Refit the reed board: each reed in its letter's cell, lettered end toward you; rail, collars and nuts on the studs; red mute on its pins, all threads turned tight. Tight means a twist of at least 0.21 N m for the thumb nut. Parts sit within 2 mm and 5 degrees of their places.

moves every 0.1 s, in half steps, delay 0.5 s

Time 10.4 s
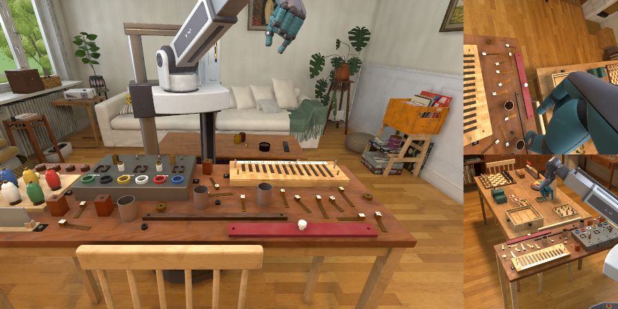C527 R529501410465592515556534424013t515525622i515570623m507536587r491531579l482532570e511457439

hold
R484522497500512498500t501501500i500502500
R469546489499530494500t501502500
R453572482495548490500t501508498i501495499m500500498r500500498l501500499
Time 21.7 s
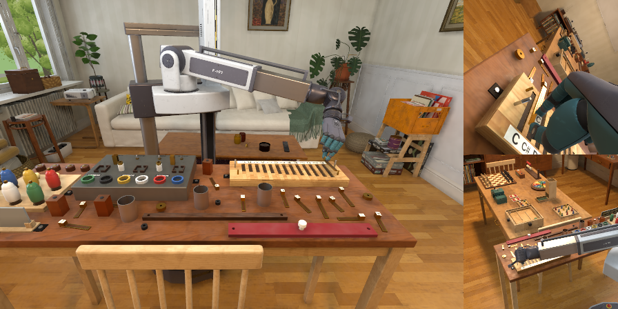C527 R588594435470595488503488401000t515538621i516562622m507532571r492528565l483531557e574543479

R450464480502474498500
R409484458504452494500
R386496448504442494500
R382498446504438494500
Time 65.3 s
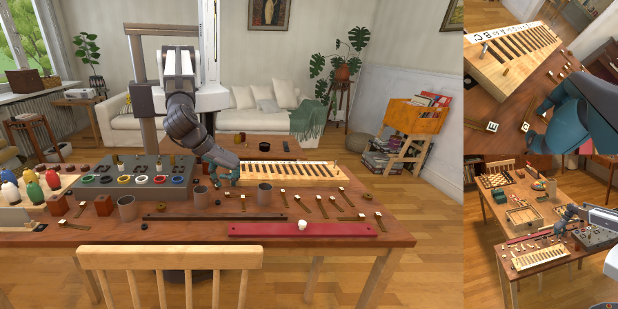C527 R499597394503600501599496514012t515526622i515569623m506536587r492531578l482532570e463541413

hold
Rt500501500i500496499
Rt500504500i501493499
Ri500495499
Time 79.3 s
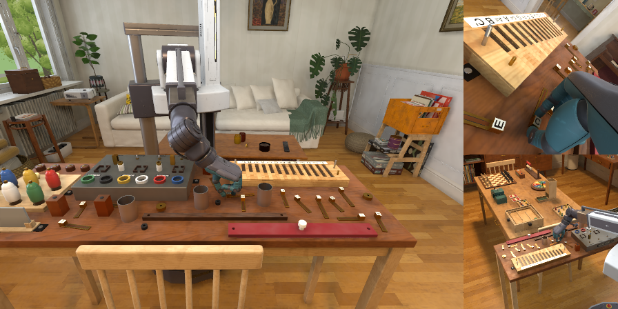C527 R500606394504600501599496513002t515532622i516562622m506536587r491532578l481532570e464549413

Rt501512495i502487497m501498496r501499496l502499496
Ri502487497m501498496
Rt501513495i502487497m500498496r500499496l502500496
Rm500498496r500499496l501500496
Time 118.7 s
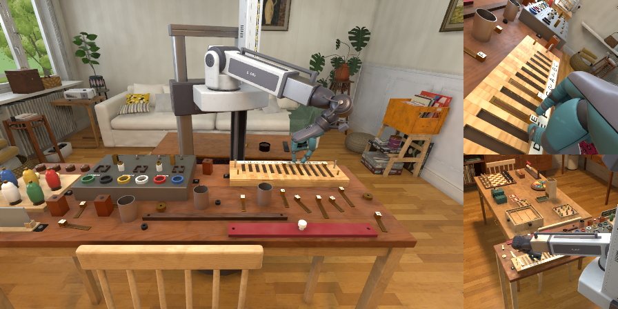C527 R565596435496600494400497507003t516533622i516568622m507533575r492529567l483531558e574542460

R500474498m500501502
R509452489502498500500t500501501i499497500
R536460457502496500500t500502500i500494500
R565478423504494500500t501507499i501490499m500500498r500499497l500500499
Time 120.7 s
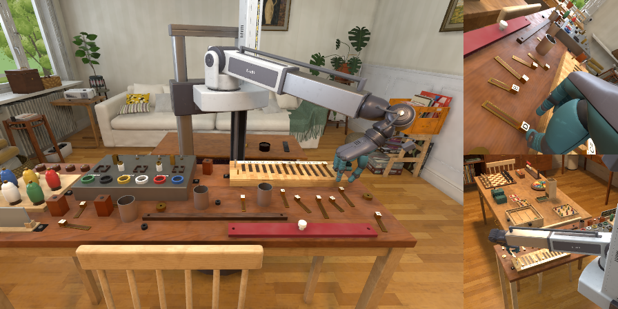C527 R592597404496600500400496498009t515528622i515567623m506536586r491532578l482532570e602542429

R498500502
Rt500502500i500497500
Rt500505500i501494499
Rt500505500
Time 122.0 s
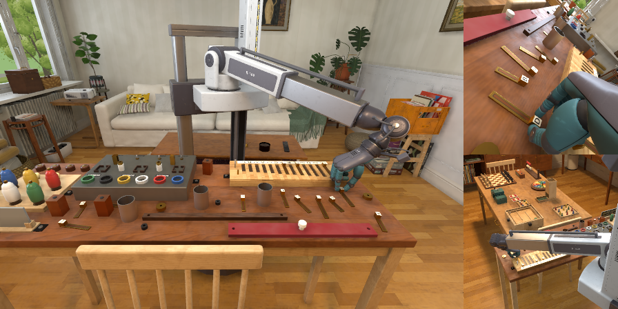C527 R592606404496600500400496496000t515535622i516563622m506536586r491532578l482532570e601550429

Rt500502499i500499500
Rt501508496i501494499m501499498r500499498l501500499
Rt502514493i502488497m501498496r500499496l501499497
Rt501515493i502485496m501498496l502499496
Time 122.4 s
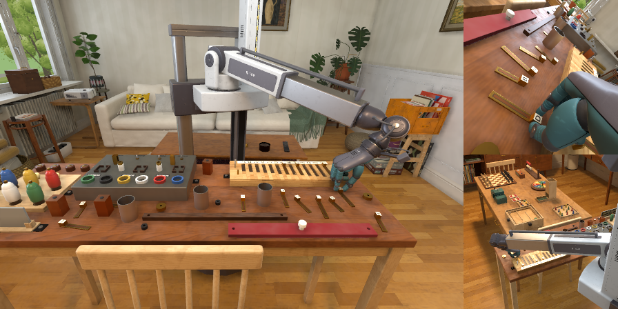C527 R592606404496600500400496496000t515539622i515565623m506536587r491532578l482532570e601550429

Rt501514494m500498496r500499496l502499496
Rm500498496r500499496l502500496
Ri502487497m500498496r500499496l501499496
Rm500498496r500499496l501499496
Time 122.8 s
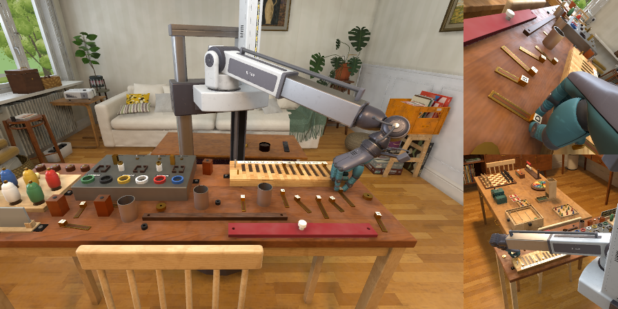C527 R592606404496600500400496496000t515540622i516564622m506536586r492532578l482532570e601550429

Rm500498496r500499496l501499496
R498496502m500499496r500499496
R498474502m500499496r500499496
R496448506498500498500m501499496r500499496l500501499
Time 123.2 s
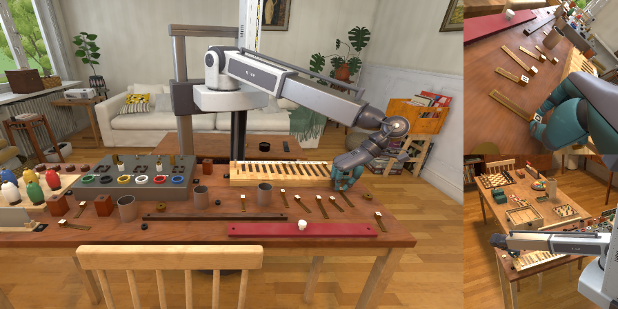C527 R592606404496600500400496496000t516540621i516562622m506535584r492530574l483531565e601550429

R486426527498502496500m501499496r500500496
R471418554497502492500m501499496r500500496l500501499
R455442582495504488500
R445474602493506483500m500499496r500500497l500501499
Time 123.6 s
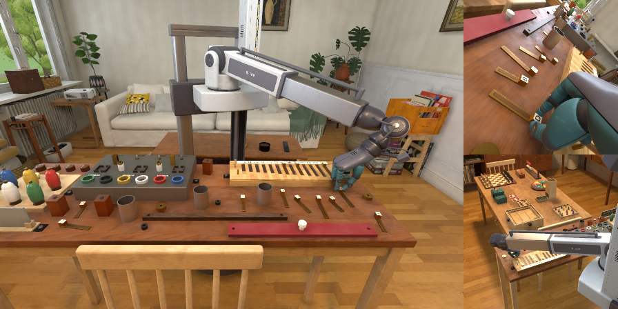C527 R592606404496600500400496496000t516540621i516562622m506534581r492529569l484529560e601550429

R443496608493506483500m500499496
R447508602495506486500
R464524569497504490500m500500496
R483536533499502494500
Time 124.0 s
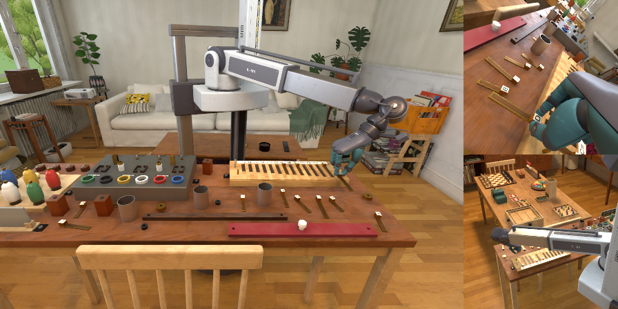C527 R589591409500600499400500497000t516540621i516562622m507533577r492528566l483530558e596537435

R493528511
hold
hold
hold
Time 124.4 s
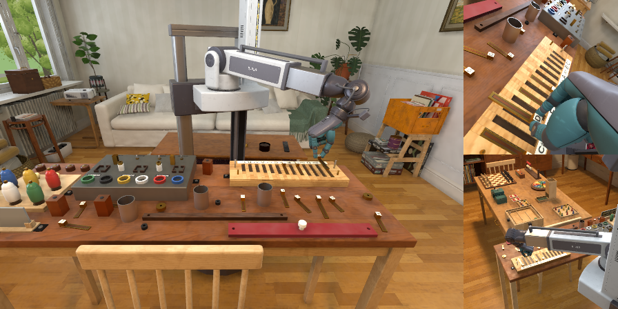C527 R578589431511599493401511501000t515540621i516562622m507533573r492529564l483531556e579532457

R500514502494502499500
R502528504490504499500
R500526504
R498516502
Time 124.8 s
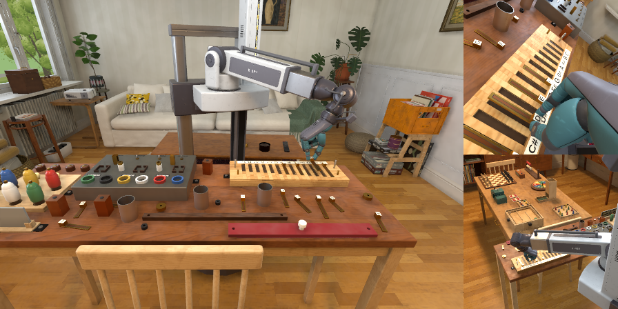C527 R576594435514599493401514502000t515540621i516562622m507533570r492529564l483531556e575536462

R494508503498500500500
R491504507500500504500
R498502506504500518500
R504502500509500531500
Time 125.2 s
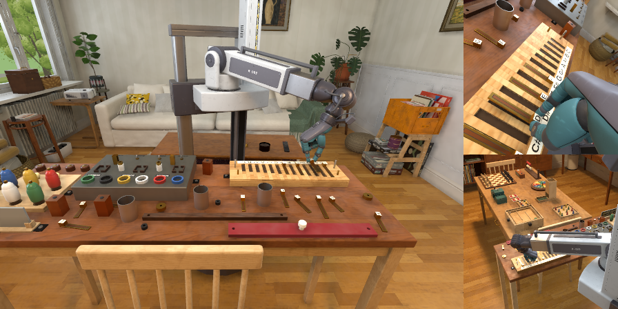C527 R576597435514598489401514503000t515540621i516562622m507533570r492529564l483531556e576538463

R506504499508500525500
R504502498505500512500t500511496i501491498
Rt500503499i500497499
R500502500t500499500i500499500r500500501
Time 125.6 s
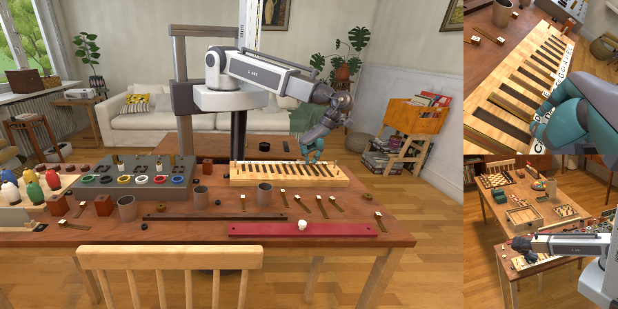C527 R575599435513598488401513503000t515540622i516562622m507533570r492529564l483531556e576540464

Rt501499500i500501500r500501500
Rt501498500r500500499
Rr500500499
Rt501495500i500502500
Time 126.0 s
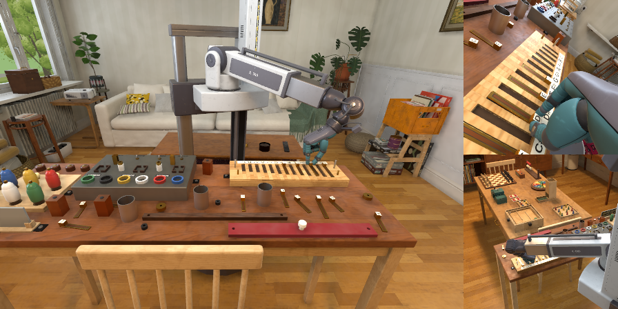C527 R576599435497600493400497503000t515540621i516562622m507533570r492529564l483531556e584544460

Rt500488501i499506501m500500504r500500503l500499504
Rt499486501i499508501m500501506r499501506l499500505
Rt499486501i500504500m499502511l500500510
Rt499492500i500499500m499501506l500501506
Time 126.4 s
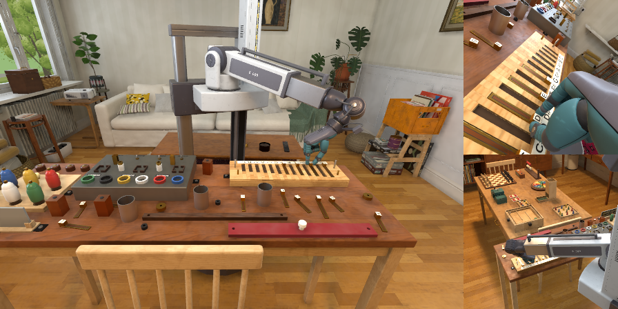C527 R576599435496600493400497503000t515539621i516564622m507533570r492529565l483531556e585544460

Rt500499500m500500507r500501503l501500506
Rt500503500m500501506r500501503l500500504
Rr500501503l500500504
Rr499501503
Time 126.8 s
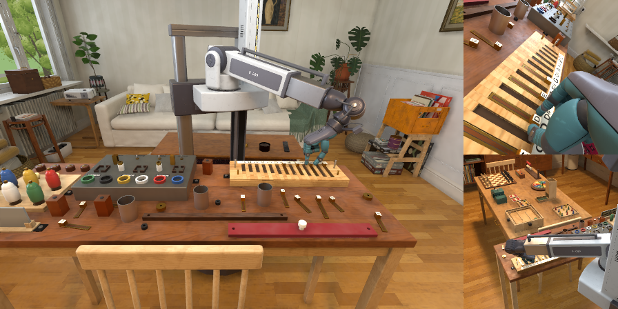C527 R576599435496600493400497503004t516531622i515569623m507533573r492529567l483530559e585544460

Rm500502502r500501503l500501502
Rt500501500l500501502
R498496502
R498474500r500500501l500501502
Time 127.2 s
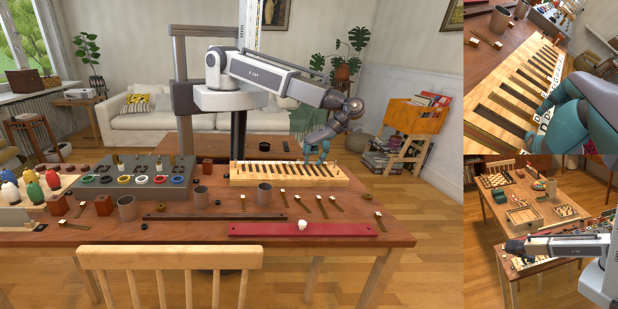C527 R576599435496600493400497503011t515525622i515568623m507534583r492530574l482531566e585544460

R503450492500494500500t500499500i500501500
R518448457500470500500
R533458420502446500500
R543478395504430500500i500501500
R548494384504424502500
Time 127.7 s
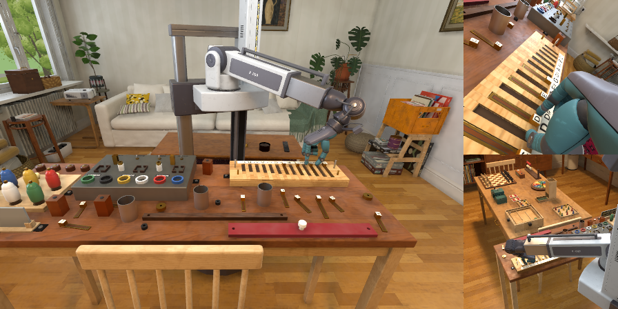C527 R576599435496600493400497503010t515527622i515568623m507536586r492532578l482531569e585544460

R550500380502420502500
R550500380500418500500
R550500382500418500500
R548502382500420502500
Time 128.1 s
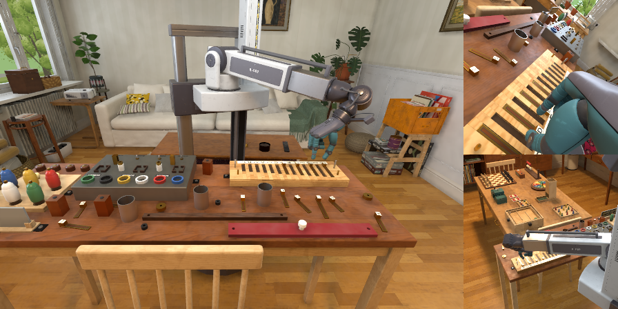C527 R580589426498600494402497482011t515526622i515568623m507537587r492532578l482532570e587535457

R546512387500424502500
R540524401498432502500
R525540436498456500500
R510546473498480498500
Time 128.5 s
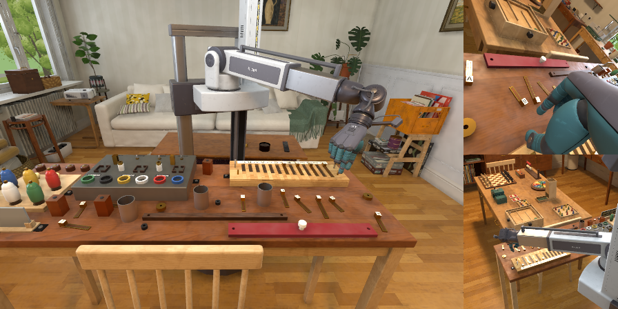C527 R592588401499600497427497432011t515526622i515569623m507537587r492532578l482532570e589534445

R502532494
R498512500
hold
hold
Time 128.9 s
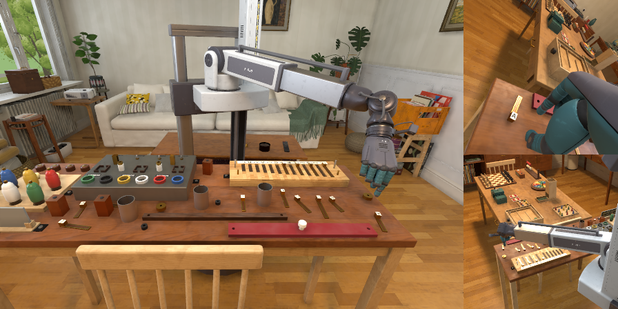C527 R602590377498600498474497404011t515526622i515569623m507537587r492532578l482532570e588536428

R500520500500502500500
R500538500500504500500
R500542500
R500534500
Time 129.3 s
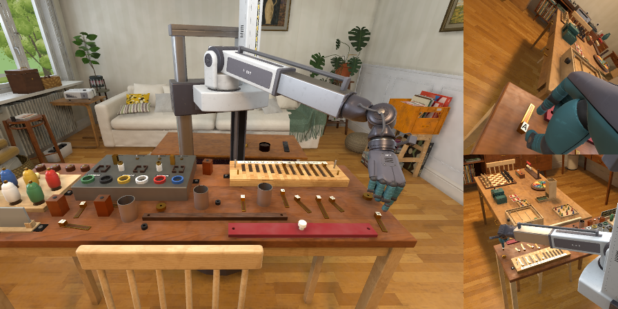C527 R604597374499600497482497402011t515526622i515569623m507537587r492532578l482532571e587542425

R498520502
hold
hold
Rt500502500i500496500
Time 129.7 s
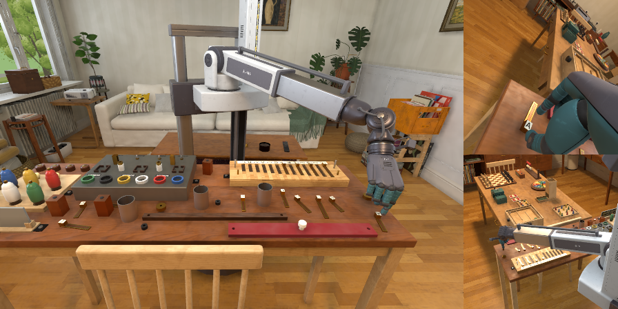C527 R604601373499600497481497402011t515526622i515569623m507537587r492532578l482532571e587545425

Rt500505500i501493499
hold
Rt500505500
Rt500504500i500501500
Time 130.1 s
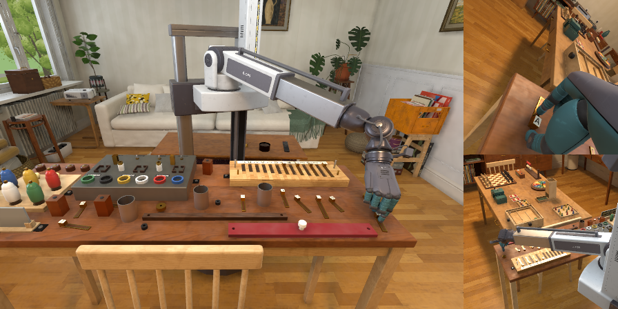C527 R604606373499600497481497402011t515526622i515569623m507537587r492532578l482532571e588550425

Rt500504500
Rt500504500
Rt500504500i500501500
Rt500504500
Rt499505500i499506501
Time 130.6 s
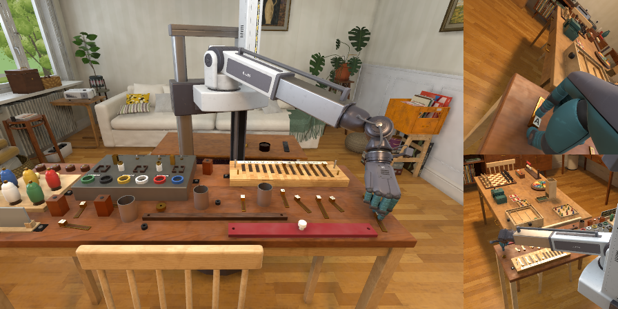C527 R604605373499600497481497402003t515531622i516562622m507537587r492532578l482532571e588549425

Rt500504498i499500500r500499499l501500500
Rt501509496i501493499m500498496r500499496l501500497
Rt502514494i503484497l502499496
Ri502485497m500498496r500499496
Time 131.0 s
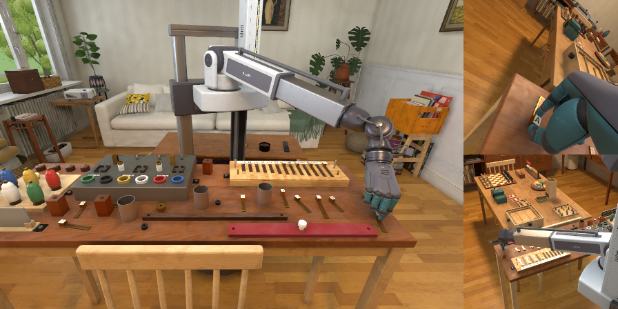C527 R604605373499600497481497402000t515535622i516564622m507537587r492532578l482532571e588549425

Rm500498496r500499496l502500496
Ri501487497m500498496r500499496l502499496
Rm500498496r500499496
R498496500i502488497m500499496r500499496l501499496
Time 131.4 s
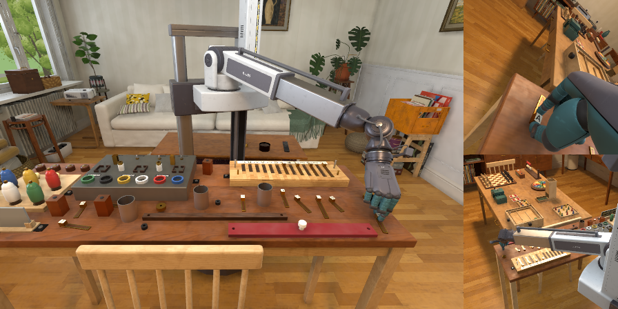C527 R604605373499600497481497402000t515539621i515566623m507536586r492531578l482532570e588549425

R498480500t501514494m500499496r500499496
R498458502m500499496r500499496l500500497
R498438502m500499496r500499496l500500498
R498426502t502513495m500499496r500499496
